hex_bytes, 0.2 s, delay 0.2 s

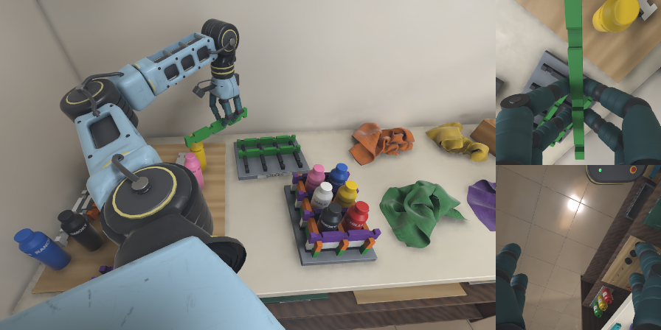R 423 291 -181, 0 100 0, -47 0 88, 112, tips 19 -66 131, 19 66 131, -19 66 131, -19 -66 131. L -65 375 578, 0 100 1, -66 -1 75, 5, tips 19 9 130, 19 -12 130, -19 -10 131, -19 11 130. Base. Head 62 45. Camera 1454, 0 70 71, 100 0 0

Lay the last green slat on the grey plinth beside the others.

80080080080080080000080080080080080080080080080080080080062B6A38C38048009D4FFF800800800800800800800800800800800800800800800800800
